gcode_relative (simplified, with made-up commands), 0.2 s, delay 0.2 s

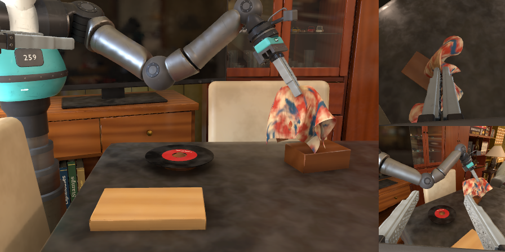R 422 -62 318, -21 98 -7, 98 20 -8, 80. L 561 449 197, 57 16 -81, 25 -97 -1, 2. Camera 1042 -276 334, -74 62 -26, 64 77 0

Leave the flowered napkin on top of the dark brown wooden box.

T1 G91 G1 X0.0 Y0.1 Z0.0
T2 G91 G1 X3.0 Y25.5 Z-4.6 A0.4 B-0.5 C6.0 S0.0
